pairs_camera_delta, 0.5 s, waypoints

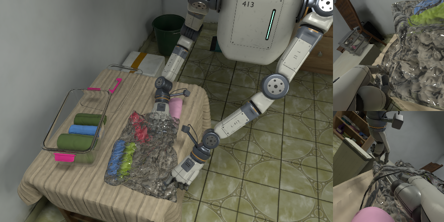R -15 105 1198, -4 95 31, -9 30 -95, 0, tips 64 96 80, 23 81 105, 4 84 111, -13 78 106, -31 69 91. L 45 269 1046, -7 74 67, 77 -39 51, 0, tips 33 -78 94, 29 -110 121, 5 -40 64, -10 -38 58, -22 -38 55. Camera 1458, -2 -69 -72

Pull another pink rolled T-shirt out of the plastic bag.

R: position x=-1 y=+7 z=-7 rotation rx=+0.5 ry=+0.1 rz=-0.1 thumb thumb_x=+1 thumb_y=-1 thumb_z=+0 index index_x=+0 index_y=-1 index_z=+0 middle middle_x=+0 middle_y=+1 middle_z=+1 ring ring_x=+0 ring_y=+0 ring_z=+0 little little_x=+0 little_y=+0 little_z=+0 | L: position x=+3 y=+1 z=+3 rotation rx=+0.4 ry=+0.7 rz=-0.8 thumb thumb_x=+1 thumb_y=+0 thumb_z=+0 index index_x=+1 index_y=+4 index_z=+2 middle middle_x=+0 middle_y=+0 middle_z=+0 ring ring_x=+0 ring_y=+0 ring_z=+0 little little_x=+0 little_y=+1 little_z=+0
